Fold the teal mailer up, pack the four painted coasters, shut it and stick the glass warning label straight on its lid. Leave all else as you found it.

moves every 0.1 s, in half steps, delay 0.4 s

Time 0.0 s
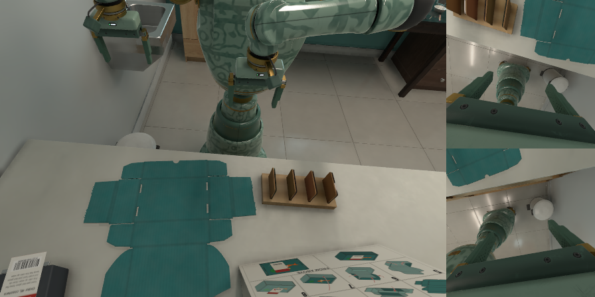C555 R434601399501600499400501501110e401530462 L524610366500600500400500500110e594548379

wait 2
L498500504501498501500
L494502508504494504500e503502500
L488502513507490507500e500500500
R501498501 L482502519509484510500e504498502
L479502524512480513500e506502500
L474502528517476517500e511508498
L468500534520470520500e509508498
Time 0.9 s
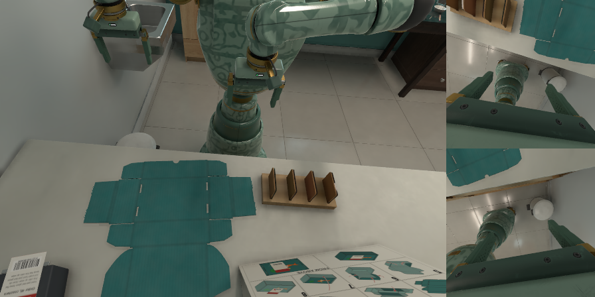C555 R434601398501600499400501501110e401530461 L523610368498600502400498497110e594548379

L462496536524464521500e509504498
L458492540530458522500e510504499
L453486544537454523500e513506499
L449480545544448522500e513508499
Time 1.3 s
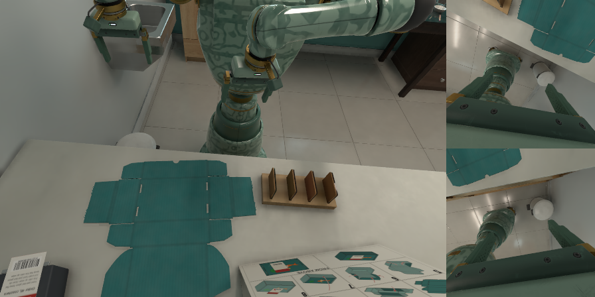C555 R434601399501600499400501501110e401530461 L518611373487598511403489481110e595548379

L446472542550442523500e511512498
L444464536557436522500e514514498
L443456529564432518500e516510500
L444448521571428517500e517506501
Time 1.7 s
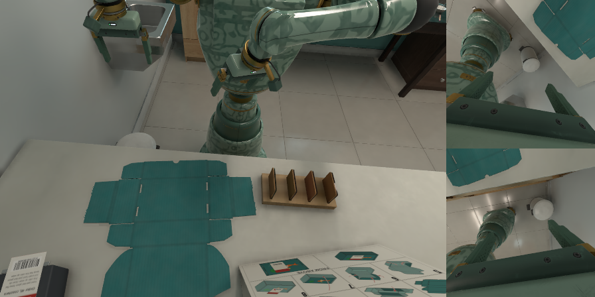C555 R434601399501600499400501501110e401530461 L508609381465590525417483448110e597549379

L446444508580424515500e516512500
L450442491587422514500e521514500
L456442475594420513500e521516500
L466446458600420510500e521518500
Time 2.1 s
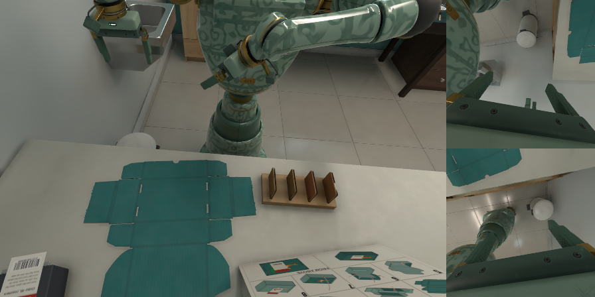C555 R434600398501600499400501501110e401530461 L496601388438570536453505412110e599551379

L475456442606420511500e518518500
L486468427608418511500
L501484414610418509500
L515502409611418511500
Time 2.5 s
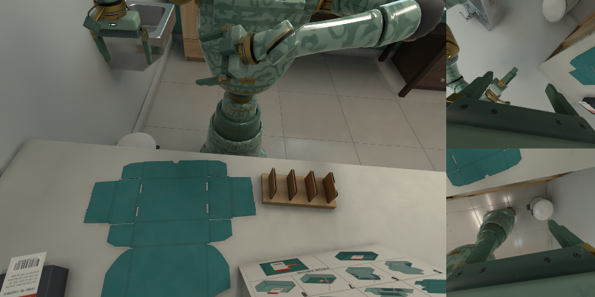C555 R434601399501600499400501501110e401530461 L486589385413541528503561421110e603553379

L530520407611418514500e518514503
L545538409608418514500e518514503
L560554417603416513500e515512502
L574572429598416512500e515512502
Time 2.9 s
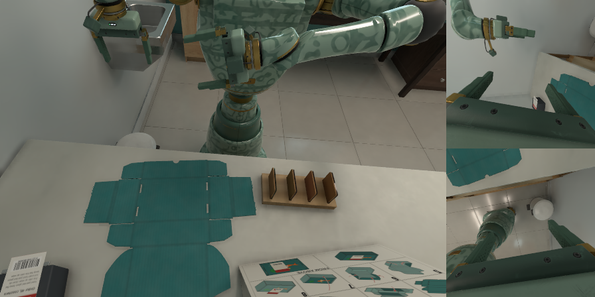C555 R434601399501600499400501501110e401530462 L484584369403523496523597499110e606555379

L583578443593414511500e514506504
L592584459586414509500e511506503
L598586475576416507500e511506503
L601588490568418504500e510510502
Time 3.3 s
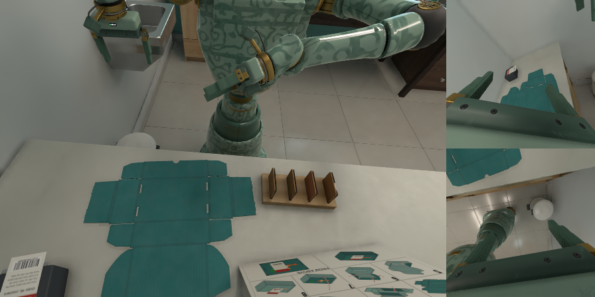C555 R434601399501600499400501501110e401530461 L495593350415531458489567573110e610558379

L605582503561420502500e511506503
L602574516552422499500e507506502
L598564526544428496500e507504502
L593556532539434492500e508504503
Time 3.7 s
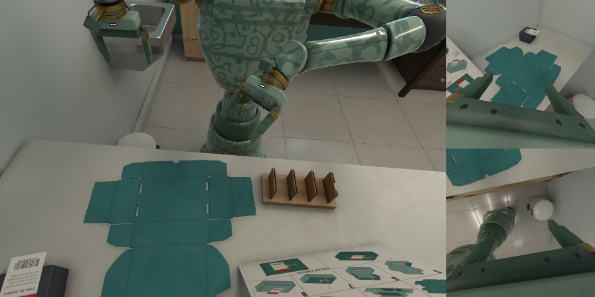C555 R434601399501600499400501501110e401529461 L514611343444557440436516575110e614560380

L587544535532438491500e504502502
L579536537525446489500e504504502
L570530537519452488500e503504500
L562520533516458488500e504502502
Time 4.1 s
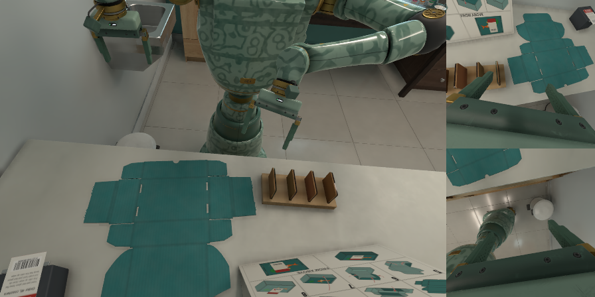C555 R434601399501600499400501501110e401530462 L535626347477579443405495532110e617562381

L553518533515464490500e503502500
L544512528510470491500e503502500
L537508523508476491500e503504500
L527504516505484493500e501500501
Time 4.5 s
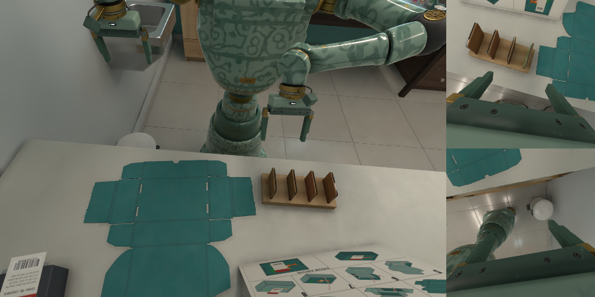C555 R434601399501600499400501501110e401529461 L551633355503588453400499493110e618563382

L516502512504490496500
L509500508503494497500
hold
L501500501
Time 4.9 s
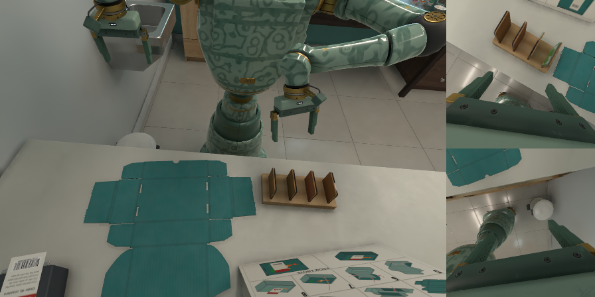C555 R434601399501600499400501501110e401530462 L560635360517591462404507474110e620564382

hold
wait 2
R503500500499502499500 L500500500
R507500499499506496500
R513500497499510493500e497504500
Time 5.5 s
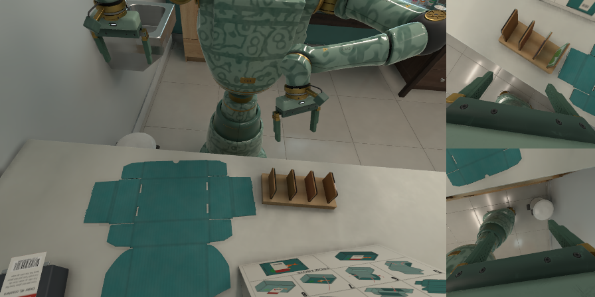C555 R434601399501600499400501501110e401529461 L562636361519591464405508470110e620563382

R520502493498516489500e499504499
R526502490497520481500e497506500
R535502488496526477500e494510500
R541500485497534473500e493512498
R546498483499538469500e493514498
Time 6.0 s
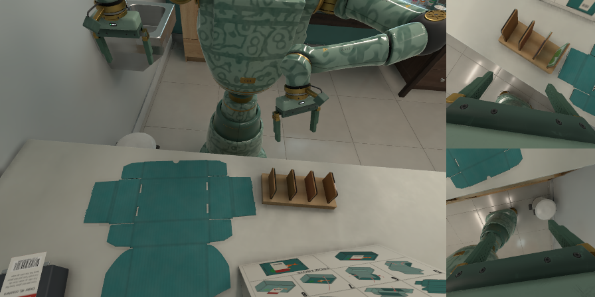C555 R435601398503600499400503505110e400530461 L562636361519591464405508470110e620563382

R551492476501544465500e493516498
R556488472504550459500e490518498
R558482470507556454500e490520498
R559474464512562450500e489520497
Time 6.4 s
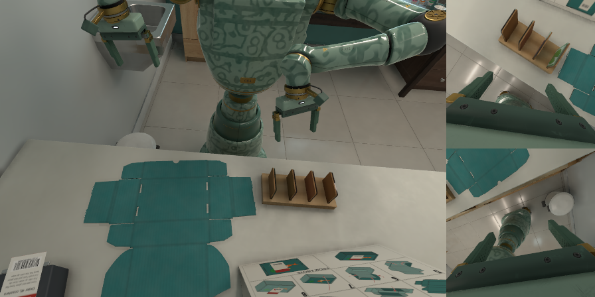C555 R442601395519598495405519524110e399532461 L562636361519591464405508470110e620563382

R556468458515566444500e489524497
R553462451521570439500e487526498
R547454445525574432500e489530497
R538444437531576424500e488536495
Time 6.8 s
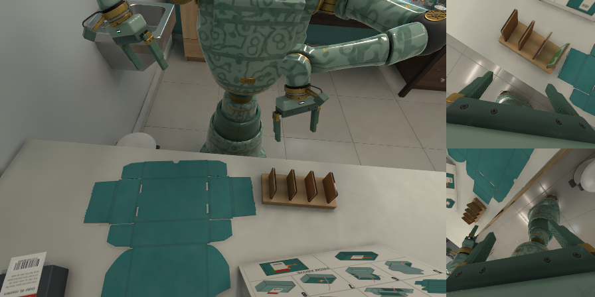C555 R454599390543589487428542556110e398535460 L562636361519591464405508470110e620563382

R530434428539576415500
R518428417544576402500
R506424407551574388500
R492424400559568373500
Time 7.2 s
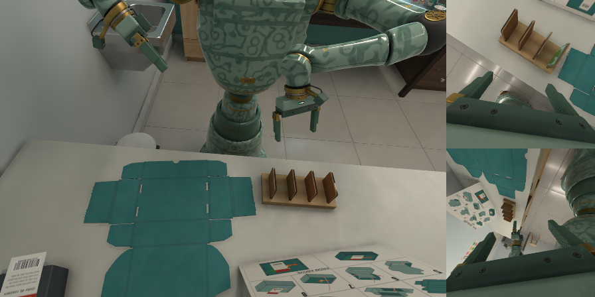C555 R465591380567568471487550586110e395540459 L562636361519591464405508470110e620563382

R479438395568560365500
R477462395576552363500
R482492398583542362500
R500520404590532364500
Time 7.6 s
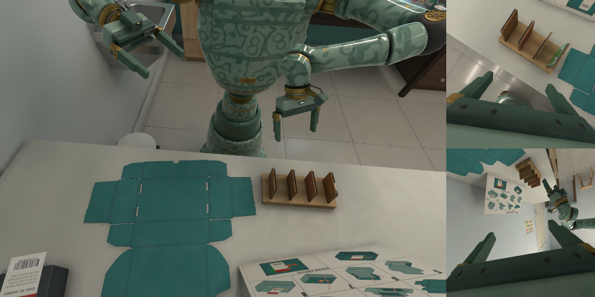C555 R469576363579529446556501583110e392552456 L562636361519591464405508470110e620563382

R522552413596524370500
R550576429601518379500
R573594446604516391500e553578413
R580604467603516411500
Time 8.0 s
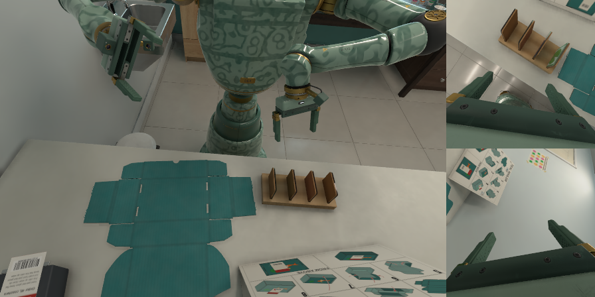C555 R464568341563493422533412534110e391575445 L562636361519591464405508470110e620563382

R573610486596520433500
R551610500585524457500
R526602509572526476500e543532462
R506594516563528490500e539528468
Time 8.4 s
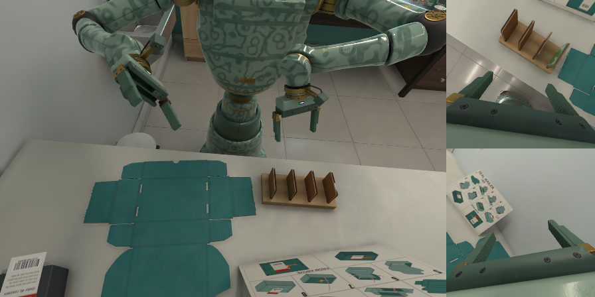C555 R473582325549507413449422465110e400595427 L562636361519591464405508470110e620563382

R494586521557528501500e534524475
R487574525548526506500e531520478
R486564526542526508500e529518482
R484556527536524511500e528516483
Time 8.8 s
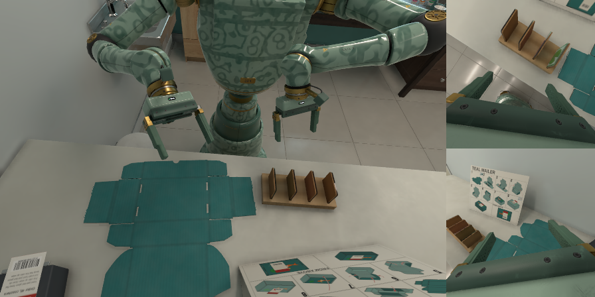C555 R485605324544543421421478443110e410604415 L562636361519591464405508470110e620563382

R487544528532520512500e526514485
R487538528529518512500e525514486
R489530523523516511500e522512486
R489524521519514510500e519510488
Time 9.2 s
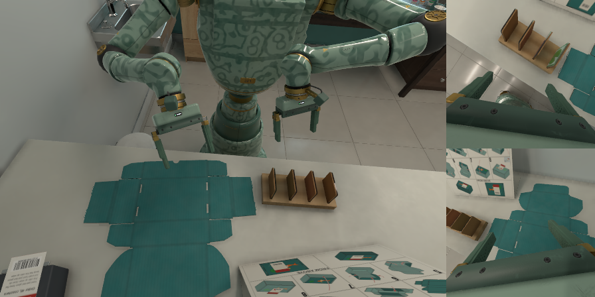C555 R483623328529571435410496456110e417609411 L562636361519591464405508470110e620563382

R489520518516512509500e519508491
R489514515512510511500e517506493
R494510514509508508500e515506492
R495508510508506506500e510506494
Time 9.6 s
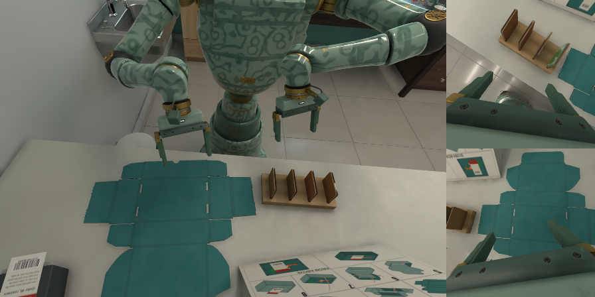C555 R480631334515585449405498468110e422612408 L562636361519591464405508470110e620563382

R497506505505504506500e509504495
R498502504503504503500
R498500504501502501500
hold
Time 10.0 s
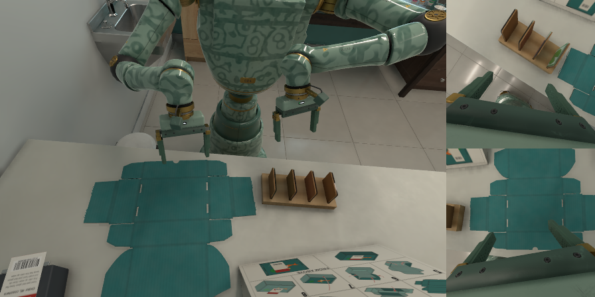C555 R478635337506590457403494475110e425614407 L562636361519591464405508470110e620563382

hold
hold
B502499498
B505495495
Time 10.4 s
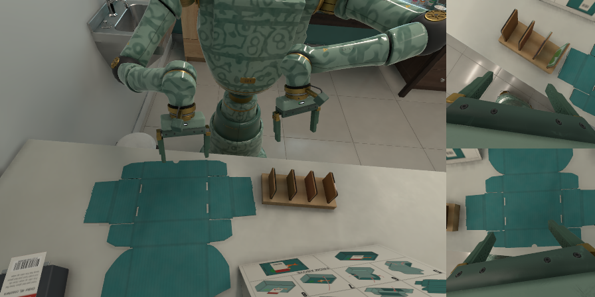C555 R478636338503591459403493477110e427614406 L562636361519591464405508470110e620563382

B509490490
B514486486
B518483482
B520480478
B522477476
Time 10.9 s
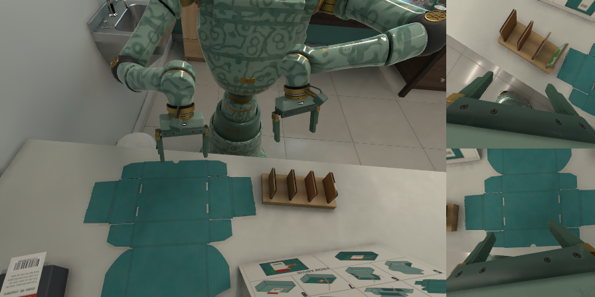C555 R476636338502591459403492478110e425614406 L561636360519591464405508471110e618563381

B524476475
B525475474
B524476475
B523477476
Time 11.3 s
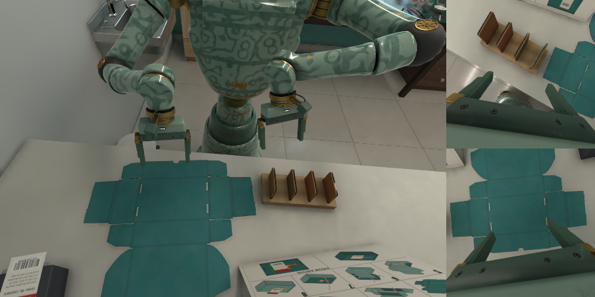C555 R462636333500591459402492483110e415614404 L548636352517591463403508476110e606563369

R501498501 B521479478
B518482481
B514486485
B509490490
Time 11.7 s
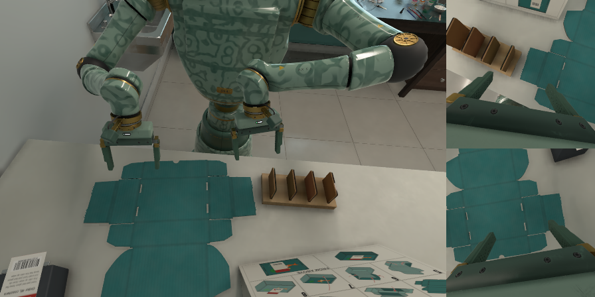C555 R441636329497591459401493490110e400614403 L528636340514591462402508483110e588563354

B505495495
hold
hold
hold
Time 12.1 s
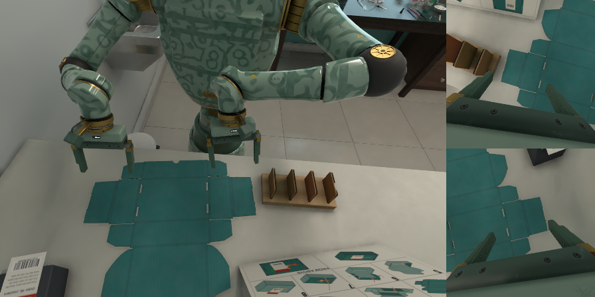C555 R425636326495591459400493496110e388614403 L512636333512591461401509489110e573563343

hold
hold
hold
R500500494500500500464 L503500495500500500464
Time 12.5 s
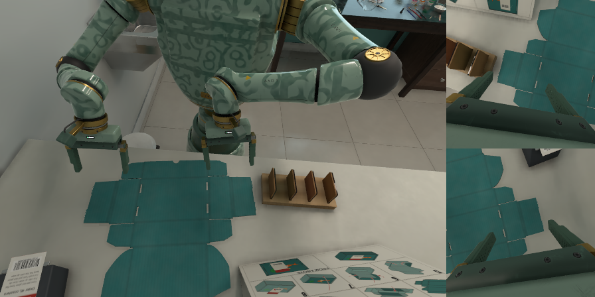C555 R423636326495591459400493497110e386614403 L510636332512591461401508490110e571563341

R497508463 L508508464499500501500
R490518426500498497460 L516522427498502504460
R489536397498498494460 L523540399498502507460
R488552387496498493460 L525556387498504507460
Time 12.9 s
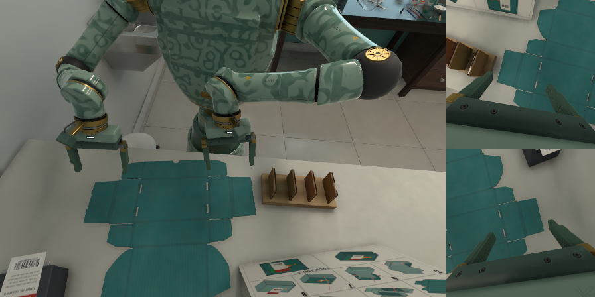C555 R423636326495591459400493497110e386614403 L510636332512591461401508490110e571563341

R489576397498496494467 L523578397497504508463
R489590416498496494500 L518594415495504510500
R493590444496498496500 L513592446
R496574471495498497500 L506574471496502504500
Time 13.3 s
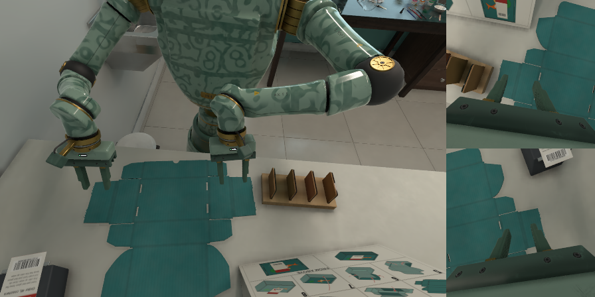C555 R421640312497591459400495496034e393614396 L513640319509591460401506490037e577569342

R498542491 L501540492
L500512500
R501500501 L499500501
hold
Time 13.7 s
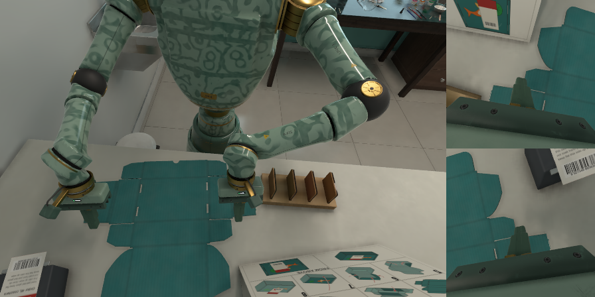C555 R420658294502591460400500494000e404614387 L517659300504591459400501493000e579583344

hold
hold
hold
hold
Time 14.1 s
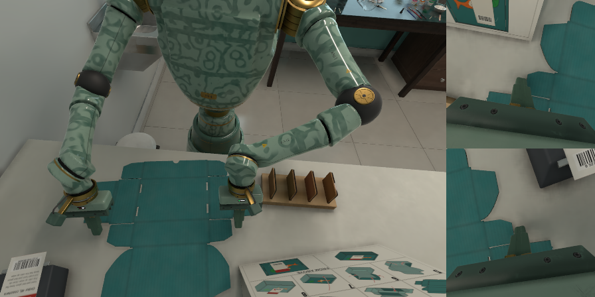C555 R419663292503591458400500493000e405615387 L518664299503590458400500493000e578586345

R507516502 L497518500
R514530501 L494534500
R513528499 L494530502
R508512501 L493514501
R508504503 L491504502
R510500502 L490498501501500501500
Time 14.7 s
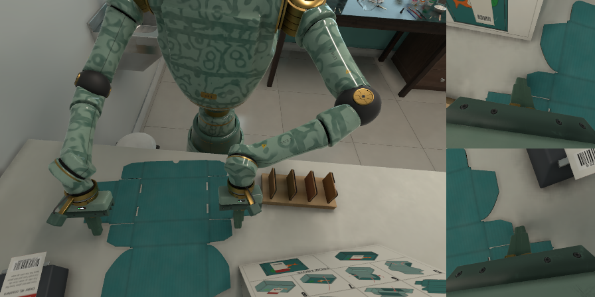C555 R420665292503591458400500493000e406615388 L517666299503590457400500493000e577587345

R508488501 L492488499
R508476501 L492474499e500478494
R514464501 L489464502
R517462501 L484462503
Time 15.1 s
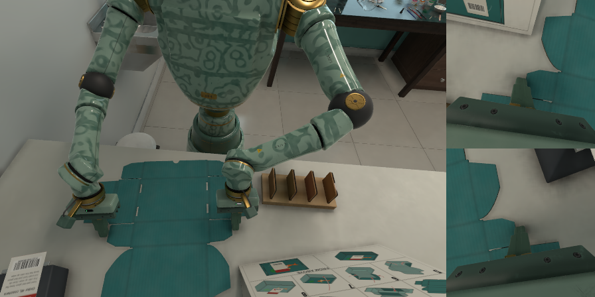C555 R422668293503590457400500493000e408616387 L516670299503590457400500493000e575590345

R523464501 L480464502
R525466502 L475464498
R530470500 L472468498
R530474500 L473474500
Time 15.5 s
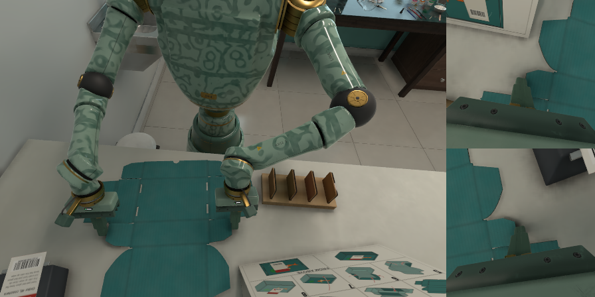C555 R423664293502591458400499493000e407616387 L515666299504591458400501493000e575587344

R516480500 L487480501
R496488498 L506488500
R475510498 L527508500
R462532499 L540532502
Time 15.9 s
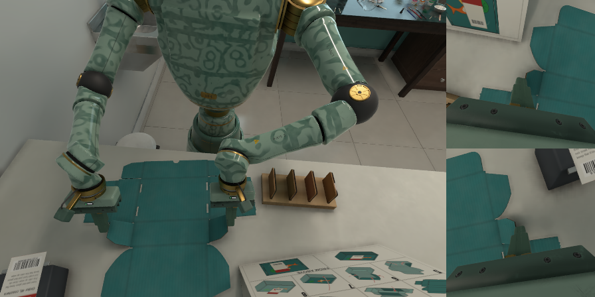C555 R427657293502591458400499493000e407615386 L511658299503591458400500493000e573583343

R467550499 L534552505
R479552500 L518554503
R501528501 L499528501
R521496503 L479496500
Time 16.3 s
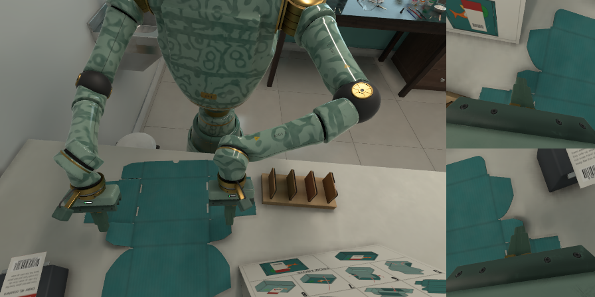C555 R426655293503591458400500493000e407614386 L512657299503591458400500493000e574582343

R535468504500500497500 L465468499498502504500
R547456504501498492500 L456454499499504508500
R564460502501492486500 L439458498499508514500e482482492
R575476503503488479500 L428472497499510520500e481490493
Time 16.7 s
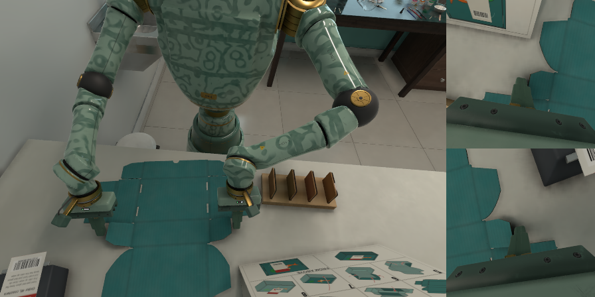C555 R422665292503591458400500493000e407616387 L516666299503591458400500493000e576588345

R575494503503488476500 L427492496500512524500
R571504504502488475500 L432504496498512525500
R563518505500488473500 L438518499497512527500
R554528503502488475500 L445526498498512525500
